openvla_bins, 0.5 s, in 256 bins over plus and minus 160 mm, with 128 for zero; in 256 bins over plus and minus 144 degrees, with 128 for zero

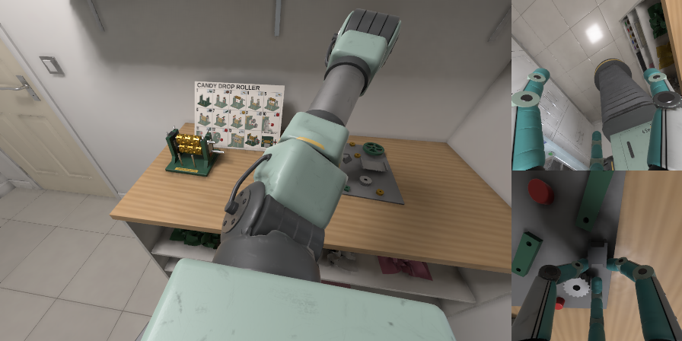R 234 36 781, 1 74 68, -66 51 -55, 28, tips 0 -21 147, 20 12 147, -18 10 146. L -425 123 83, 0 74 67, 18 -66 73, 142, tips 0 82 147, 71 -41 147, -71 -41 147. Base. Head -80 42. Camera 581, 0 -74 -67

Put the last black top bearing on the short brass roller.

128 127 126 128 128 128 15 128 130 127 125 126 126 130 127 127 128 128 128 128 128 128 255 128 128 128 128 128 128 128 128 128 128 128 128 128 128
